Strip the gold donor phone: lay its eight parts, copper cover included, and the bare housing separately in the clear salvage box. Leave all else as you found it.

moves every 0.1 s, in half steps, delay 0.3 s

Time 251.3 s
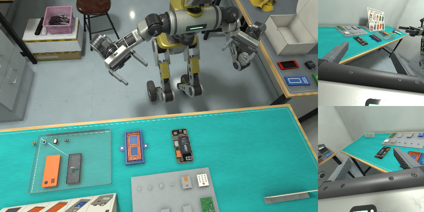C561 R483655373578515439438509422110e437706448 L592657406436511424424495564110e641721457

hold
R500496500 L500496500
R500486500e500486500 L500486500e500486500
R500474500e502474501 L500474500e499474502
R500462500e500462500 L500462500e499464502
R500454500e498454499 L500454500e502454494
R500450500e497452497 L500450500e502450492
R500454500e499456498 L500454500e504454495
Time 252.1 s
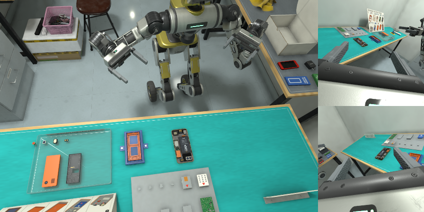C561 R483649373578515439438509422110e437700448 L592651406435511424424495564110e641716456

R500458500e500460500 L500458500e502458499
R500460500e500460500 L500460500e500460500
R500460500e500460500 L500460500e500460500
R500462500e500460500 L500462500e500462500
R500464500e501464502 L500464500e499466504
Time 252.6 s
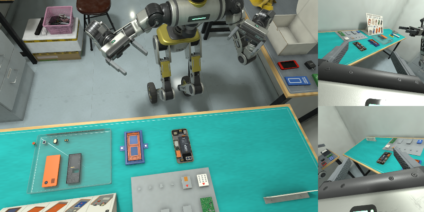C561 R483636373578515439438509422110e436688448 L592638406435511424424495564110e641703455

R500462500e502462501 L500462500e497462503
R500458500e500458500 L500458500e500458500
R500458500e500458500 L500458500e501458498
R500462500e500462500 L500462500e499462502
R500466500e501466502 L500466500e498466506
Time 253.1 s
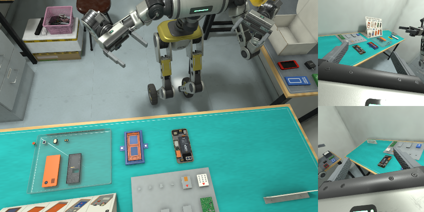C561 R483625373578515439438509422110e436676448 L592627406435511424424495564110e641692455

R500476500e505472506 L500474500e494474513
R500488500
hold
L500498500
hold
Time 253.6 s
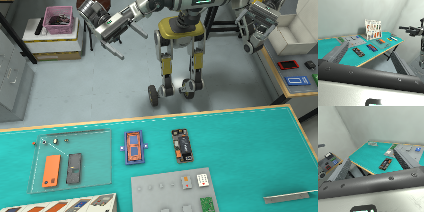C561 R483617373578515439438509422110e437668448 L592620406435511424424495564110e640684457

hold
L500500500
B501500496
B503500488
B505500476
R498500499 B507500465
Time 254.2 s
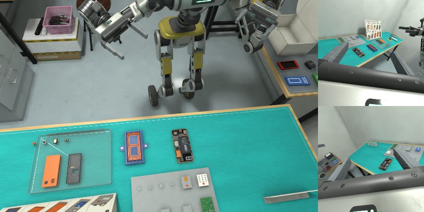C561 R483617373578515439437509423110e437668449 L592620406435511425424495565110e640684456

L498500499 B510500455
B512499447
R498500499 B513499439
R498500501 B514499433
B515499428
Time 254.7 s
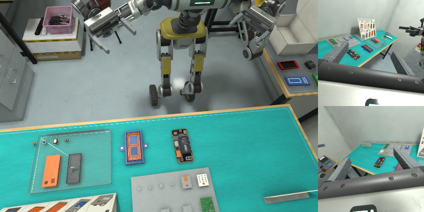C561 R467617380568515428427509433110e432668461 L579620396425511435434495575110e635684439

L498500499 B516499425
B517499424
B517499424
R500500500 B516499426
B515499430
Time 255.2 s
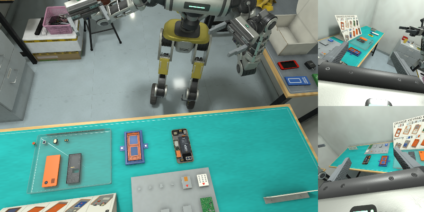C561 R439617399545515412411509456110e429668486 L552620383410511458458495590110e617684409

B514499435
B512499442
B510499450
L502498501 B509500459
R501500498 B507500469
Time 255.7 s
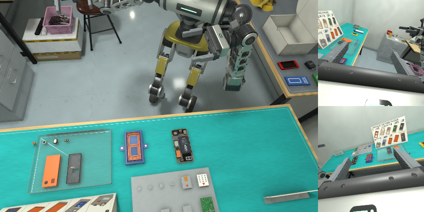C561 R419618423521515403402509480110e432668510 L524620378402511483483495598110e594684386

L502500499 B504500480
B502500492
R502498499 L502500501 B504500505
B510500519
B518500534
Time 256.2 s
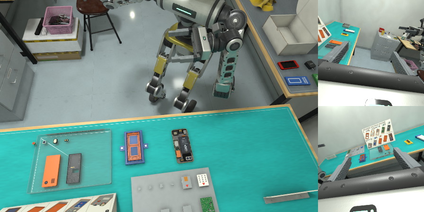C561 R413618433511515402401509491110e435668518 L513619378401511494493495600110e583684378

R499502496 L501502496 B526501547
B532502557
R501500496 B536502564
B538502569
R501500498 B538502569
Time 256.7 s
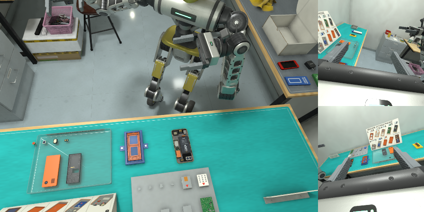C561 R415618404525515404403509476110e424668492 L522620364403511479479495598110e591684375

B536503565
B532502558
B527501549
L499498502 B520501536
R499500504 B511501521
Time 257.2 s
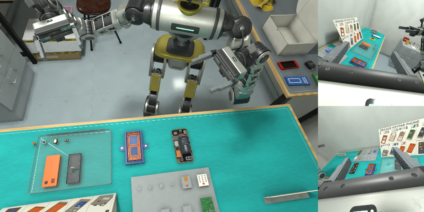C561 R428618354548515414412509453110e415668442 L541620342411511456455495589110e606684371

R498498506
L497498503
hold
hold
hold
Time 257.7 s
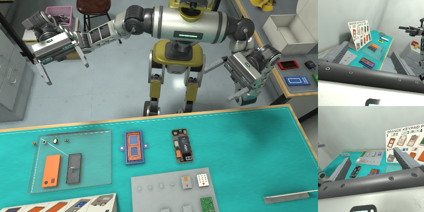C561 R434617342554514417416509447110e414668428 L548619338415511449448495586110e610684370

hold
R518514497500498500500 L500512494
R540528491501496502489 L502528488501500498487
R561542485505488506500 L503542482504502495500
R576554483510478509489 L503552476505504489480
R582558483511472512500 L502562471506506485500
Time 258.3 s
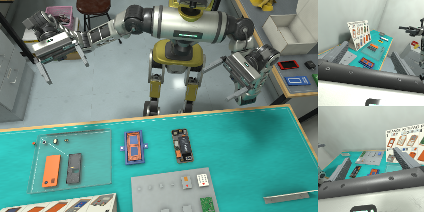C561 R437620341555515418416509446107e416670428 L548621337415511449449495586110e610686373

R582558483511470512488 L501568469508506481484
R583558481511468514500 L501570469510506480500e511504514
R583560481510468515489 L501570469510506480484e508502509
R582560483510468515500 L500570471508508479500e508502507
R582560485508468515488 L498570470508508479483
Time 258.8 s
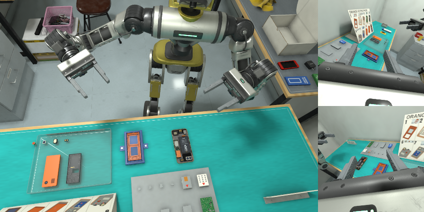C561 R458635336570528434430507429076e413666425 L548638329415525454452497588065e613689379

R580558484508468517500e503490432 L496570470508506479500
R580558482506468516489 L496570470506506479484
R582560483505466518500 L496570470506506479500
R582560485505468518488 L496570472508506481484
R580560484503468518500 L493570473508508481500
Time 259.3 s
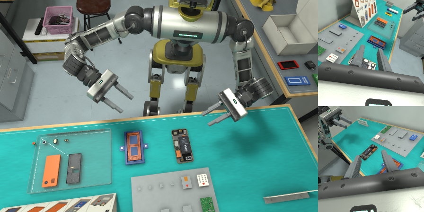C561 R481651332581544461455504411042e413662409 L548657321419545463458498591019e616689380

R579562486501468517489 L490570472506508479500e489496486
R579564488501468517500 L487570473506506479500e484496485
R576564489499468518494 L485568475506506481500e484496485
R576564491499468518500 L484566476505506485500e484498489
R576566491499470516500 L481564480503504490500e483502495
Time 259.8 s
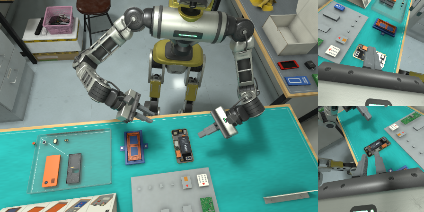C561 R504669328580559489485502401019e428669387 L545677313427562472464499593000e614687377

R575568493498476514500 L480554484502502494500e483506501
R572570496497482512500 L483542489
R559562497496490505500 L486528492
R544550499 L491520495
R529534502500500500500 L494510498
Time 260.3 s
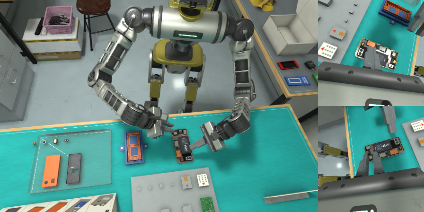C561 R526687326570570509512501401013e446672373 L541694307433571478468500595000e610688375

R516520503 L496506499
R506510500
R502506499 L498502499
hold
hold
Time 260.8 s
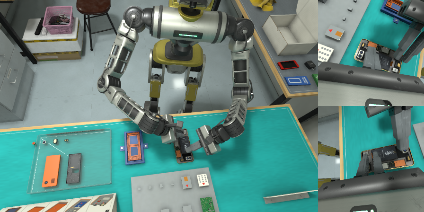C561 R535698326569572511516500401013e451675373 L539698306433571478468500595000e608689376

hold
R510512503 L485508495
R519526506 L471518491
R519532506 L467526490
R513530504 L471528491
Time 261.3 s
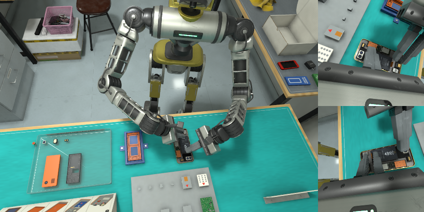C561 R536699326569572511515500401013e452676373 L537699306433571478468500595000e607689375

R508524502 L481526494
R502514501 L492522498
R500506500 L498520499
R500502500500500500487 L500518500
L502516501
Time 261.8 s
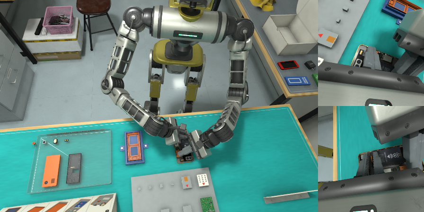C561 R539706327569572511515500401013e454678374 L531706304433571478468500595000e603690375

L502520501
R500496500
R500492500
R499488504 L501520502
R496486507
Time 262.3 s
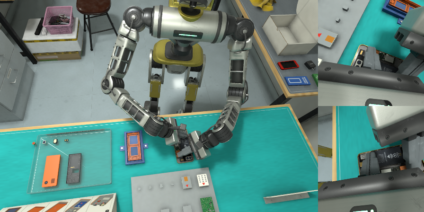C561 R539707327569572511516500401000e454678374 L531707303432569476468501595000e603690376

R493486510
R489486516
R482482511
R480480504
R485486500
